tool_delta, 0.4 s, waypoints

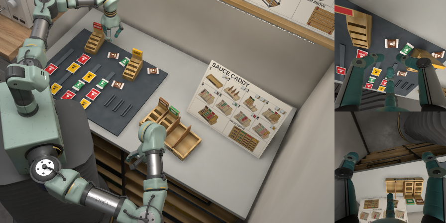R 45 1337 618, 0 100 0, -31 0 95, 142, tips 0 -82 147, 71 41 147, -71 41 147. L -162 1416 1354, -1 100 -2, 93 1 37, 31, tips 0 24 146, 20 -12 146, -20 -12 146. Base. Camera 1575, 7 84 54, 100 -9 0

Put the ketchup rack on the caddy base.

R500500500 L621462500499501414501t500501501i500500500m500500500 B500500500
